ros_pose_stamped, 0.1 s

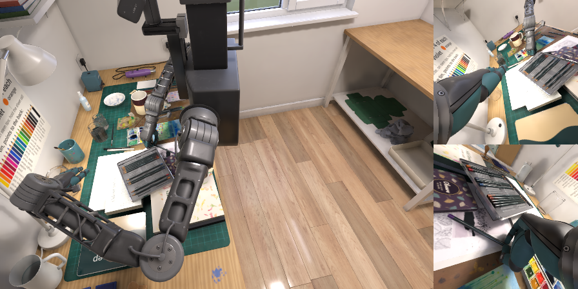R 337 -92 757, -1 0 -100, 49 87 0, 0, tips 18 37 106, 19 55 108, 6 44 71, -10 41 63. L 450 332 991, -1 0 -100, -35 94 0, 30, tips 56 -104 74, 27 -143 97, 4 -154 102, -18 -145 98. Base. Camera -42 733 1678, 4 -67 -75, -100 -1 -5
right_pose: {position: {x: 0.3367, y: -0.0919, z: 0.7573}, orientation: {x: -0.251, y: -0.968, z: 0.001, w: 0.005}}
right_gripper: {position: 0.0000}
right_thumb: {thumb_x: 0.0180, thumb_y: 0.0366, thumb_z: 0.1056}
right_index: {index_x: 0.0188, index_y: 0.0548, index_z: 0.1075}
right_middle: {middle_x: 0.0065, middle_y: 0.0435, middle_z: 0.0711}
right_ring: {ring_x: -0.0099, ring_y: 0.0406, ring_z: 0.0629}
left_pose: {position: {x: 0.4499, y: 0.3315, z: 0.9911}, orientation: {x: 0.177, y: -0.984, z: -0.001, w: 0.004}}
left_gripper: {position: 0.0296}
left_thumb: {thumb_x: 0.0559, thumb_y: -0.1038, thumb_z: 0.0740}
left_index: {index_x: 0.0266, index_y: -0.1432, index_z: 0.0971}
left_middle: {middle_x: 0.0043, middle_y: -0.1536, middle_z: 0.1020}
left_ring: {ring_x: -0.0178, ring_y: -0.1448, ring_z: 0.0976}
base: {forward: 0.0000, left: 0.0000, turn_left: 0.000}

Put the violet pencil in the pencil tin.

right_pose: {position: {x: 0.3373, y: -0.0888, z: 0.7946}, orientation: {x: -0.249, y: -0.969, z: 0.001, w: 0.004}}
right_thumb: {thumb_x: 0.0182, thumb_y: 0.0417, thumb_z: 0.1032}
right_index: {index_x: 0.0198, index_y: 0.0494, index_z: 0.1049}
right_middle: {middle_x: 0.0065, middle_y: 0.0435, middle_z: 0.0680}
right_ring: {ring_x: -0.0099, ring_y: 0.0406, ring_z: 0.0608}
left_pose: {position: {x: 0.4500, y: 0.3315, z: 0.9912}, orientation: {x: 0.177, y: -0.984, z: -0.001, w: 0.004}}
left_thumb: {thumb_x: 0.0560, thumb_y: -0.1038, thumb_z: 0.0740}
left_index: {index_x: 0.0266, index_y: -0.1432, index_z: 0.0972}
left_middle: {middle_x: 0.0044, middle_y: -0.1535, middle_z: 0.1014}
left_ring: {ring_x: -0.0176, ring_y: -0.1450, ring_z: 0.0971}
base: {forward: -0.0002, left: 0.0000, turn_left: 0.000}
